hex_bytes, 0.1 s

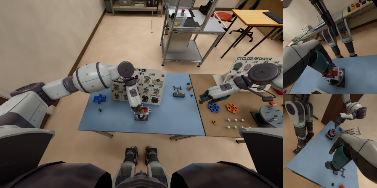R 400 528 245, 0 100 -1, -100 0 0, 21, tips 22 29 154, 22 86 155, 9 54 93. L -42 571 222, 3 100 -9, -42 10 90, 0, tips 22 -45 153, 25 -67 155, 9 -56 79. Base. Head 0 60. Camera 748, 0 87 50, 100 0 0

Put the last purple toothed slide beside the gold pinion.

800800800800800800D2A8008008008008008008008008007E77F082A7F781C8EAFFE800800800800800800800800800800800800800800
